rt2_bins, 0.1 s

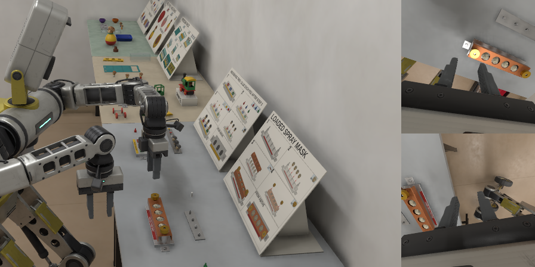R 389 -276 122, 0 0 -100, -88 -48 0, 36. L 471 -37 130, 1 0 -100, 54 -84 1, 40. Base. Camera 771 -1322 864, -12 90 -41, 98 16 7

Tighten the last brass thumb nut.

0 128 128 128 128 128 128 171 118 140 138 128 128 128 116 128 128 128
